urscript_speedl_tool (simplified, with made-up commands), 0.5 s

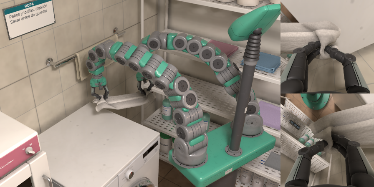R 37 1067 1745, 17 98 5, -98 18 -12, 4, tips 0 -4 143, 12 16 147, -12 18 148. L -238 1056 1652, 4 100 6, -96 5 -26, 5, tips 0 2 141, 12 -20 148, -12 -21 148. Camera 2051, 0 53 85, 100 0 0

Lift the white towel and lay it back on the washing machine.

right: speedl(in_tool([-0.104, -0.132, 0.105, 0.10, -0.40, 0.70]), a=5)
right: rq_move(255)
right: set_thumb([0.000, 0.000, 0.000])
right: set_index([0.000, 0.000, 0.000])
right: set_middle([0.000, 0.000, 0.000])
left: speedl(in_tool([-0.189, -0.159, 0.070, 0.09, -0.22, 0.49]), a=5)
left: rq_move(255)
left: set_thumb([0.000, 0.001, 0.002])
left: set_index([0.000, 0.002, 0.000])
left: set_middle([0.000, 0.000, 0.000])
